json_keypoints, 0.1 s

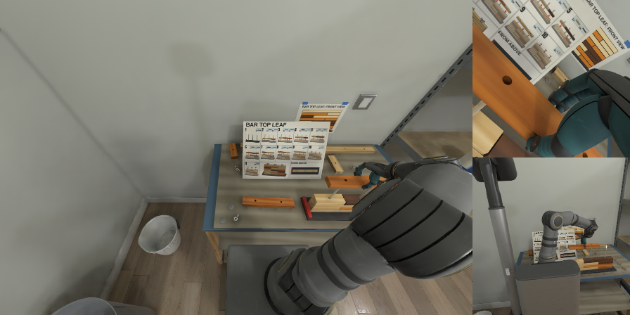R 345 -292 240, 0 -1 -100, 100 0 0, 34, tips 12 15 105, 17 62 105, 3 63 105. Base. Head 0 47. Camera 19 158 713, 68 0 -73, 0 -100 0
{"arm": {"points": [345.1, -291.0, 359.8, 318.1, -292.0, 239.8, 372.6, -292.3, 239.9], "thumb": [12.1, 15.3, 104.6], "index": [17.3, 62.1, 105.3], "middle": [3.2, 62.6, 105.1]}, "base": [0.0, 0.0, 0.000], "head": [0.000, 0.819]}

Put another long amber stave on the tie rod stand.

{"arm": {"points": [346.0, -290.8, 353.6, 325.7, -291.9, 233.7, 365.7, -292.1, 233.6], "thumb": [13.4, 38.2, 99.0], "index": [16.8, 47.7, 101.5], "middle": [3.5, 54.4, 102.8]}}
